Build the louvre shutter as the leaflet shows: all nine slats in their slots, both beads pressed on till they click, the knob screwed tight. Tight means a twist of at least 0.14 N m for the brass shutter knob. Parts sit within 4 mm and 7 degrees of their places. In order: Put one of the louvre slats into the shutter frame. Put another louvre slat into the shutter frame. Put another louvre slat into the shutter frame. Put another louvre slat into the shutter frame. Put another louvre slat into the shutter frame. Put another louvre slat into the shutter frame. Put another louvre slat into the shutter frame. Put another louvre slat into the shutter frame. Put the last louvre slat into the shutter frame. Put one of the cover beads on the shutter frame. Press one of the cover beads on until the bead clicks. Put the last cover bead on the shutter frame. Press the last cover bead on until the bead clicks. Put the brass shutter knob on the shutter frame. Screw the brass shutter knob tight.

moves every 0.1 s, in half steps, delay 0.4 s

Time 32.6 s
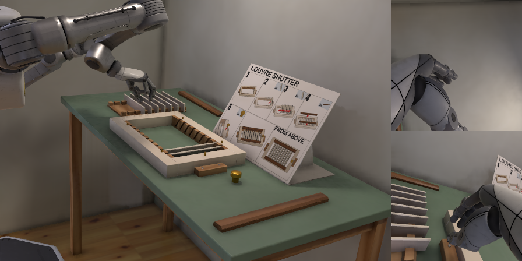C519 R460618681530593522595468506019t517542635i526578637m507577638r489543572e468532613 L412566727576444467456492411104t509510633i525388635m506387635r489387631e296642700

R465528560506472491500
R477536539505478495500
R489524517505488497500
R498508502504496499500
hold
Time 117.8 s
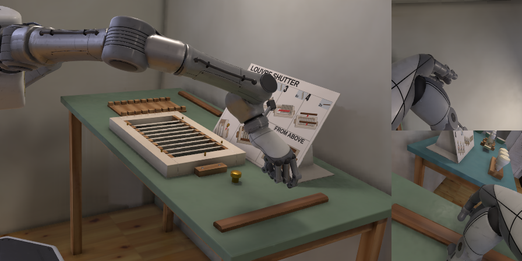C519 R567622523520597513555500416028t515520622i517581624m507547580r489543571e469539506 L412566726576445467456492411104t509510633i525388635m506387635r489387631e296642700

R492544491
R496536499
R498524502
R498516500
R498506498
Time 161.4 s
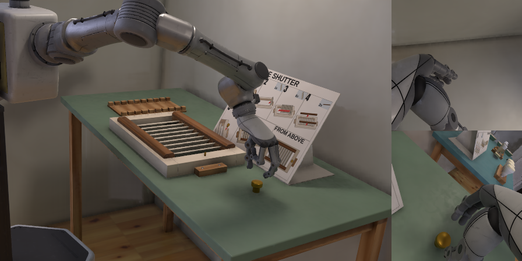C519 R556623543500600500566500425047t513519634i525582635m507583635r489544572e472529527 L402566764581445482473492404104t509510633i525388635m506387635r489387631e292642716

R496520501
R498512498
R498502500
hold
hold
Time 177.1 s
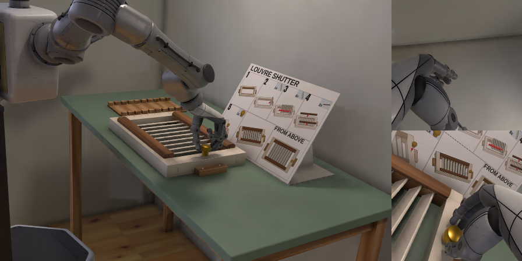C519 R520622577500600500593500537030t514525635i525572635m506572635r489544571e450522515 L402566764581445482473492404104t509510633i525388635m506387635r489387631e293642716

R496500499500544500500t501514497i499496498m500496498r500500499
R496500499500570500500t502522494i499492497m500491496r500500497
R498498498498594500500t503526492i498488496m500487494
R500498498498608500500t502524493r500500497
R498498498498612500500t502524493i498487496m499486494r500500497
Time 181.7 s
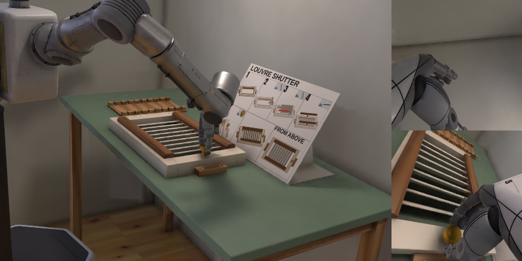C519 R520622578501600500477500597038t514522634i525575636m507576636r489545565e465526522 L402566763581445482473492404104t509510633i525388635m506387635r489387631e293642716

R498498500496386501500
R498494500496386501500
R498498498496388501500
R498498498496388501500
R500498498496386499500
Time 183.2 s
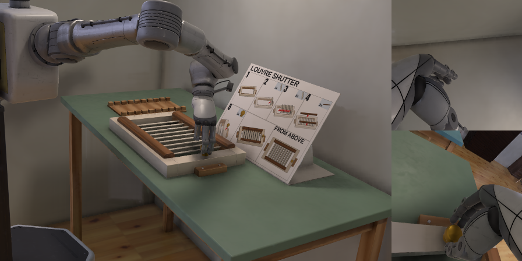C519 R520623577499600500516500401034t514526634i526576636m507576636r489544571e482531536 L402566764581444481473492404104t509510633i525388635m506387635r489387631e293642716

R496498501504388497500
R496498499502396500500e421480461
R496496501502408500500
R498496502504420497500
R502494500505448497500
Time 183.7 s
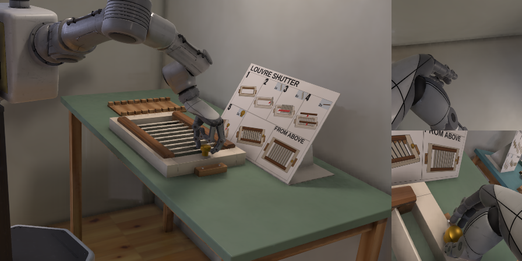C519 R520623577499600499593501463034t514525634i526576636m507576636r489544571e463526521 L402566764581444481473492404104t509510633i525388635m506387635r489387631e293642716

hold
hold
R498498498502500498500
hold
hold
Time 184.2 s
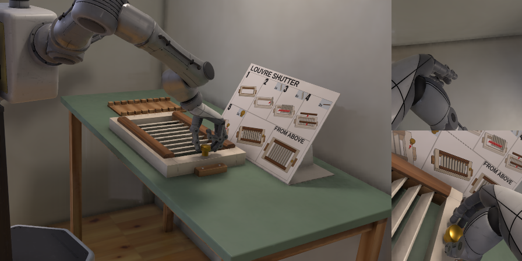C519 R520623577499600499593501537034t514525634i526576636m507576636r489544571e451521516 L402566764581445482473492404104t509510633i525388635m506387635r489387631e293642716

R498498500500502500500i500497500m500498500
Ri500494500m500494500
R498498500500502500500i500494500
R498498500500504500500i500494500m500494500
R496498501500508500500i500494500m500494500
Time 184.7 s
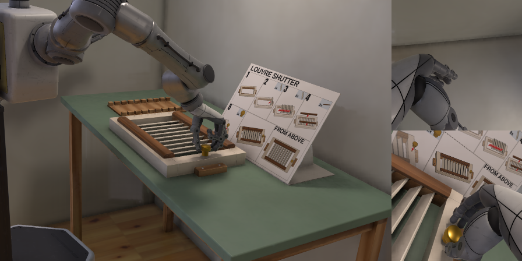C519 R520623577500600500592500538035t514525634i526576636m507576636r489544571e450521516 L402566764581445481473492404104t509510633i525388635m506387635r489387631e293642716

R496498501500514500500i500494500m500494500
R496498501500530500500t500503499i499498499m500498499
R496498499500550502500t501512498i498495498m499495497r500500499
R496498499498578500500t502521495i498491496m499490495r500500497
R498498498498600500500t502525493i498487496m499486494
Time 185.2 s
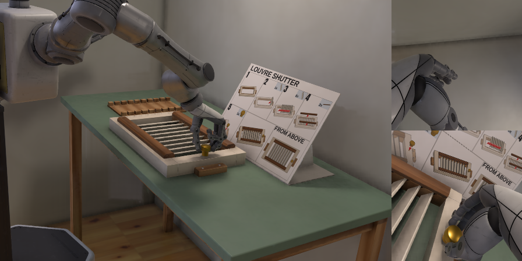C519 R520623577500600500594500534027t514525634i526568636m507569636r489544571e450521516 L402566764581445482473492404104t509510633i525388635m506387635r489387631e293642716

R500498498498610500500t502523493i498486495r500500497
R498498498498612500500t502524493i498486496m499485494r500500497
R496498499498612500500t502524493r500500497
R496498499496612501500t502524492r500500497
R496498499496612503500t502525492m500487494r500501497
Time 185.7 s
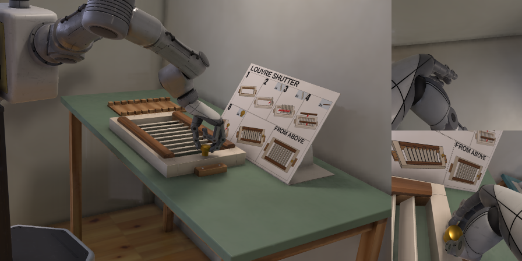C519 R520623577500600501598501480023t515528634i526567636m507569636r489544569e458525518 L402566764581445482473492404104t509510633i525388635m506387635r489387631e293642716

R494498501498612502500t502525492r500501497
R494498501498612502500t502525492r500501497e549516547
R496498501498612502500t502524492
R496498503500612500500t501524492r500501498
R495498503500612500500t501524492
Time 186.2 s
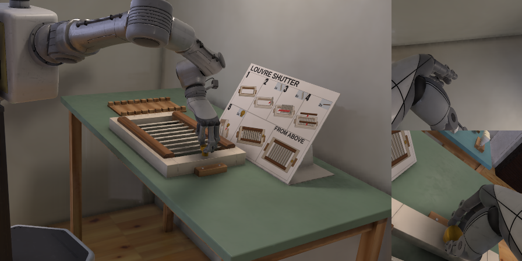C519 R520623577500600501535501406022t515528634i527566636m506567635r489544564e479530533 L402566764581445482473492404104t509510633i525388635m506387635r489387631e293642716

R496498503500610502500t501524493r500502499
R496498503502610502500t501524493
R496498503502610500500t501524493i496487495
R498498502502610500500t501524493
R498498502502610500500t501524493
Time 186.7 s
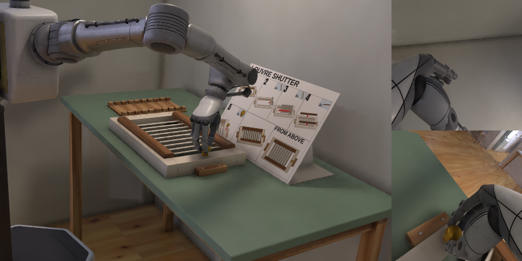C519 R519623577501600500438500421022t515528634i527566636m507568635r489545561e487535541 L402566763581445481473492404104t509510633i525388635m506387635r489387631e293642716

R499498504502610498500t501524493
R499498504502610498500t501524493
R500498502502610498500t501524493
R502498502504610497500t501524493
R502498502504610497500t501524493e431468455
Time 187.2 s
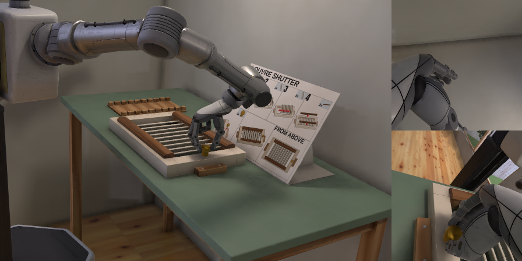C519 R519623577499600499401500511023t515528634i526567636m507568635r489547560e484536536 L402566763581445481473492404104t509510633i525388635m506387635r489387631e292642716

R502498502502610498500t501524493
R502498502502610498500t501524493
R502498500502610498500t501524493m500488495
R502498498502604498500t501525492
R502498498502566498500t501525492e459486482
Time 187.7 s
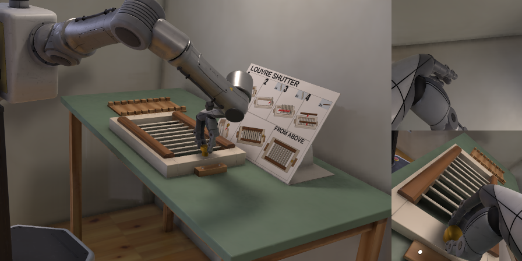C519 R519623578500600499456501590023t515528634i526567636m507567635r489547560e469528525 L401566764581444481473492404104t509510633i525388635m506387635r489387631e293642716

Rt500525492
Rt500524493
Rt500525493
Rt500519495i498490497m499491496
Rt500506499i499496499m500497499
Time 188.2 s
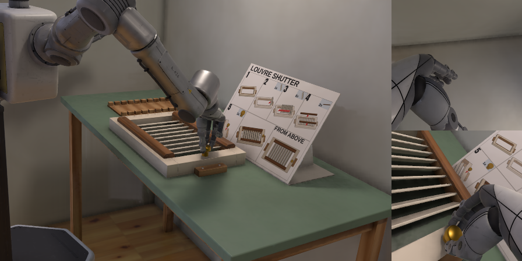C519 R520623578499600500543501590023t515528634i526566636m507567635r489547560e454521518 L401566764581444482473492404104t509510633i525388635m506387635r489387631e293642716

R500498498500494498500t500499500i500501500m500501500
R500498498500490498500
R500498498500486498500i500501500m500501500
R498498500500474500500t500499500
R496498501500456500500t500497500i499502500m500503500
R496500501500426500500t499495499i499507499m500507499r500499503
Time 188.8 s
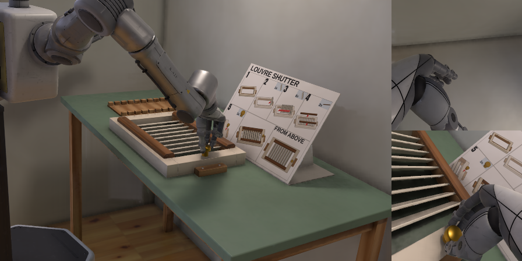C519 R520623578500600500543500590025t515527634i526567636m507568636r489547560e453521517 L402566764581444482473492404104t509510633i525388635m506387635r489387631e293642716

R496500501500400500500t500497500i499508499m500506500r500497506
R496500501500390500500t500501500i500505499r500497507
R496498501498388500500r500498507
R496498499498386500500t501503500
R496498499496386501500i500499500r500500503
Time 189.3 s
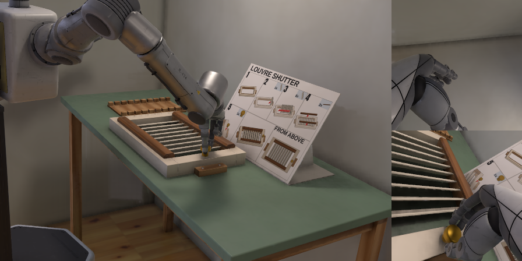C519 R520623578500600500510500599032t514523634i525571636m507572635r489547561e459524519 L402566763581445482473492404104t509510633i525388635m506387635r489387631e292642716

R496498499496386501500r500500502
R496498499496386501500
R498498498496388501500
R498498500496388501500e537510541
R498498500496386501500
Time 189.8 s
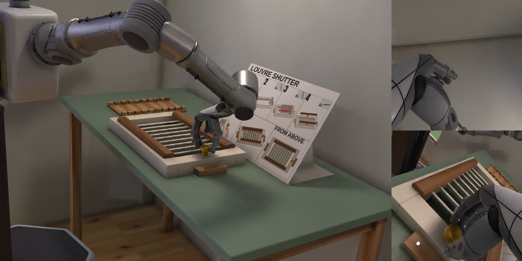C519 R519623578501600501421500562035t514525634i525576635m507576636r489543570e476532529 L402566764581445482473492404104t509510633i525388635m506387635r489387631e292642716

R498496498496386499500
R498498498496386499500
R500498498498386498500
R500496500498386498500
R500496500498388498500
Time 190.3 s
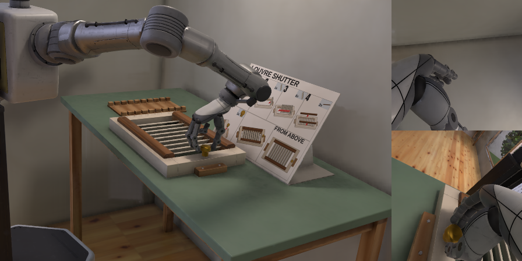C519 R519623577500600502406501465034t514525634i525576635m507576636r489543571e486536539 L402566764581445482473492404104t509510633i525388635m506387635r489387631e293642716

R498498500498388498500
R500498500498386498500
R500496500498386498500
R498496500500386498500
R496498501500386498500e422476438
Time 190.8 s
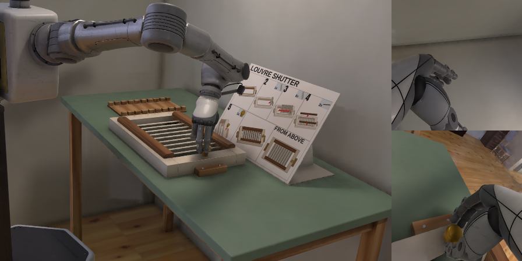C519 R520623577500600501481501402034t514525634i525576635m507576636r489543571e485533538 L402566764581444482473492404104t509510633i525388635m506387635r489387631e293642716

R498496500502386498500
R498496502502388498500
R496498501502390498500e413480453
R496498501502400498500
R496496501504410499500
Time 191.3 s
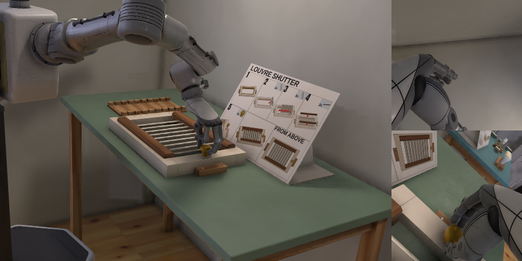C519 R520623577499600500574500433034t514525634i525576635m507576636r489543571e471528526 L402566764581444481473492404104t509510633i525388635m506387635r489387631e293642716

R498496500504426499500
R502494500503458495500
hold
hold
Ri500501500m499498499
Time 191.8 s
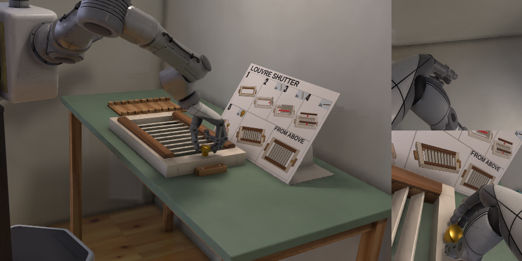C519 R520623578498600499598502520034t514525634i525575635m507576636r489543571e453522517 L402566763581445481473492404104t509510633i525388635m506387635r489387631e292642716

Rt500499500i500497500m499495499
R498498498500502500500m500495500
R498498498500504500500i500496500m500496500
R498496500500508500500i500496500m500496500
R496498501500514500500m500495500
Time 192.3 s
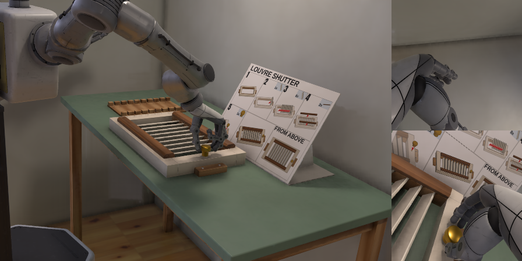C519 R520623577500600500593500538035t514525634i525576635m507575635r489543571e451520517 L402566764581445482473492404104t509510633i525388635m506387635r489387631e293642716

R496498501500530502500i500496500
R498498500500552502500i500496500m500501500
R498500498500578500500
R498498498498600498500t500504500i500501500m500496499
R498496498498610498500t501511498i499497499m500492498r500500498
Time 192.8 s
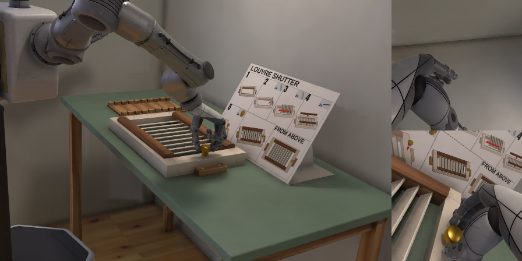C519 R520623577500600500595500532029t514524634i525570635m507569635r489543571e451520517 L402566764581445482473492404104t509510633i525388635m506387635r489387631e293642716

R498498498498612500500t502520495i499492497m500488496r500500497
R496500499496612503500t502523493i498489496m499487494r500500497
R496498499496612503500t502523494r500500497
R496498501496612501500t502523493i498490497m499486494r500500497
R496498501498612500500t502523493m499487495r500500497
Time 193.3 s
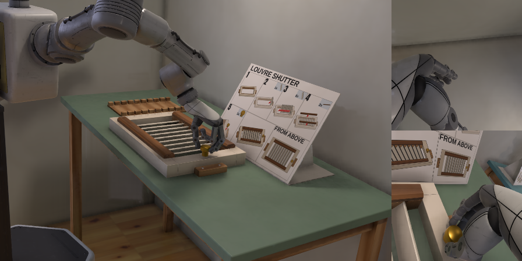C519 R520623577500600502592500461026t515526634i525569635m507569636r489543571e463525521 L402566764581445482473492404104t509510633i525388635m506387635r489387631e293642716

R494498501498612502500t502523493r500500497
R496498501500610502500t502523493r500501497e537516539
R496498501500610502500t501523493r500501497 Le499500504
R496498503500610502500t501523493m500486494r500501497
R496498503500612502500t501522493r500501498
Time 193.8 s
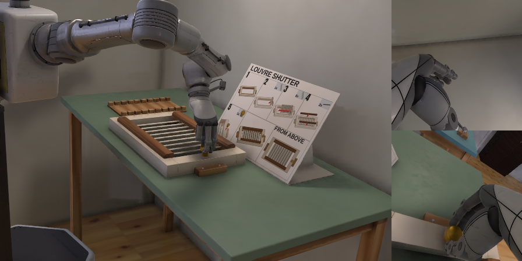C519 R520623577501600501515501401023t515528634i525567635m507568635r489544566e482532535 L402566764581445482473492404104t509510633i525388635m506387635r489387631e293642716

R496498503502612500500t501522493
R496498503502610500500t501522493r500502499
R496498503502610500500t501522494
R498498502502610500500t501522494
R499498504502610500500t501522493
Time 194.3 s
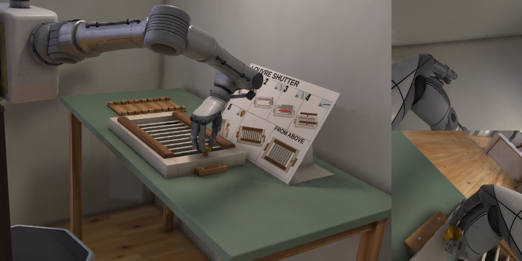C519 R519623577500600500424500435023t515528634i525567635m507568636r489545561e487535541 L402566763581445481473492404104t509510633i525388635m506387635r489387631e292642716

R500498502502610498500t501523493
R500498502502610498500t501523493
R500498502504610497500t500522494
R500498502504610497500t500522494
R502498502502610498500t500522493e428466458
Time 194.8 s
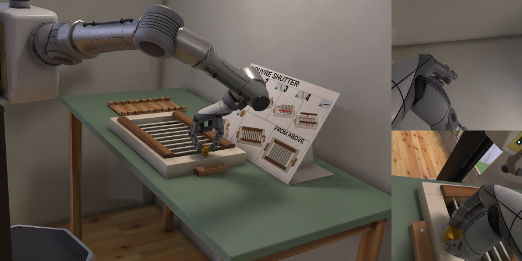C519 R519623577500600499405500531023t515528634i525567635m507568636r489547560e482535534 L402566763581445481473492404104t509510633i525388635m506387635r489387631e292642717

R502498500502610498500t500523493
R502498500502610498500t500523493
R502498498502602498500t500523493
R500498498502564498500t500523493
R500498498502524498500t500523493i499490497
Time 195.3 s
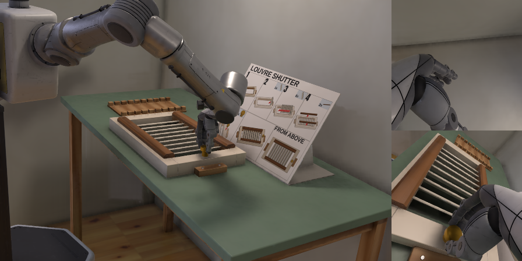C519 R519623578499600499476501597023t515528634i525567635m507567636r489547560e466526523 L401566763581444481473492404104t509510633i525388635m506387635r489387631e292642717

Rt500523493
Rt500523493
Rt500517496i498493498m499490496
R500498500500496498500t500506499i499498499m500496499
R500498500500494498500t500499500i500501500m500501500
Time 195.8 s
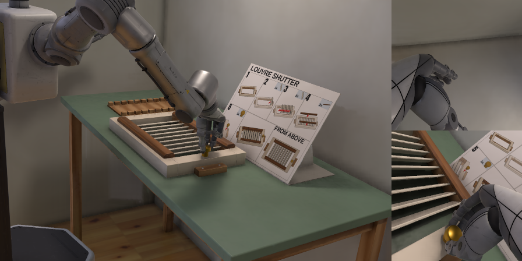C519 R520623578499600500544500590023t515528634i525567635m507567636r489547560e454520518 L402566764581444482473492404104t509510633i525388635m506387635r489387631e292642717

R500500500500492498500
R500500498500486498500i500501500
R498498500500472500500t500499500m500501500
R496498501500456500500t500497500i500503500m500503500
R496500501500430500500t499496500i500506500m500507500r500499503
